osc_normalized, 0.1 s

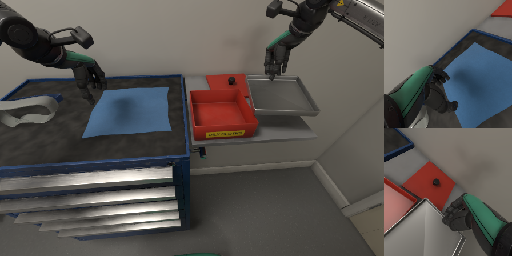R 589 -319 1069, -23 -2 -97, 97 1 -23, 0, tips 16 41 124, 19 55 125, 4 53 125, -13 49 121, -28 51 109. L 554 231 1054, 1 0 -100, -100 10 -1, 61, tips 15 -10 124, 21 -86 126, 4 -85 125, -12 -85 122, -28 -86 109. Base. Head -6 39. Camera 135 -9 1307, 70 -7 -71, -10 -100 1

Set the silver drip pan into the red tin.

[0.005, 0.104, 0.030, -0.032, -0.005, 0.031, 1.00, 0.000, 0.000, 0.000, 0.000, 0.000, 0.000, 0.000, 0.000, 0.000, 0.000, 0.000, 0.000, 0.000, 0.000, 0.000, 0.048, 0.024, -0.061, -0.003, 0.001, -0.016, -0.08, 0.000, -0.048, 0.000, 0.000, 0.000, 0.000, 0.000, -0.009, 0.000, 0.000, 0.000, 0.000, 0.000, 0.000, 0.000, 0.000, 0.000, 0.000, 0.000, 0.000]
